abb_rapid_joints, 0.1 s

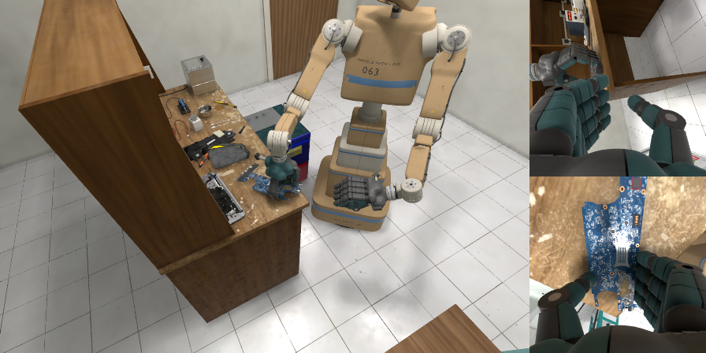R joints 43 22 67 -158 108 15, 626 -328 30, 0 1 -100, -98 19 0, 72, tips 0 -53 180, 43 45 184, 14 45 184, -14 45 184, -43 45 184. L joints 34 1 56 74 -73 -88, 609 -67 12, 13 -93 -35, -6 34 -94, 33, tips 0 32 180, 43 -26 183, 14 -26 183, -14 -26 183, -43 -26 183. Torso joints 456. Camera 1354 -90 953, -62 -26 -74, -32 95 -7
T_ROB_R: MoveAbsJ [43.2,22.2,67.0,-157.7,107.7,15.2], vmax, fine, tool0;
T_ROB_R: g_MoveTo 72.2;
T_ROB_R: Set_thumb [0.0,-53.4,180.4];
T_ROB_R: Set_index [42.7,44.7,183.9];
T_ROB_R: Set_middle [14.2,44.6,183.9];
T_ROB_R: Set_ring [-14.2,44.7,183.9];
T_ROB_R: Set_little [-42.7,44.6,183.9];
T_ROB_L: MoveAbsJ [34.0,1.4,55.7,73.7,-72.8,-87.5], vmax, fine, tool0;
T_ROB_L: g_MoveTo 32.6;
T_ROB_L: Set_thumb [0.0,32.5,180.1];
T_ROB_L: Set_index [42.7,-26.0,183.4];
T_ROB_L: Set_middle [14.2,-26.0,183.4];
T_ROB_L: Set_ring [-14.2,-26.0,183.4];
T_ROB_L: Set_little [-42.7,-26.0,183.4];
Set_torso [455.6];

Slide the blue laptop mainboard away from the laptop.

T_ROB_R: MoveAbsJ [42.9,20.8,68.5,-158.6,108.7,10.8], vmax, fine, tool0;
T_ROB_R: g_MoveTo 57.0;
T_ROB_R: Set_thumb [0.0,-48.8,180.2];
T_ROB_R: Set_index [42.7,41.8,183.6];
T_ROB_R: Set_middle [14.2,41.8,183.6];
T_ROB_R: Set_ring [-14.2,41.8,183.6];
T_ROB_R: Set_little [-42.7,41.8,183.6];
T_ROB_L: MoveAbsJ [34.1,1.2,55.5,73.6,-72.8,-87.9], vmax, fine, tool0;
T_ROB_L: g_MoveTo 30.6;
T_ROB_L: Set_thumb [0.0,31.2,180.1];
T_ROB_L: Set_index [42.7,-25.1,183.5];
T_ROB_L: Set_middle [14.2,-25.1,183.5];
T_ROB_L: Set_ring [-14.2,-25.1,183.5];
T_ROB_L: Set_little [-42.7,-25.1,183.5];
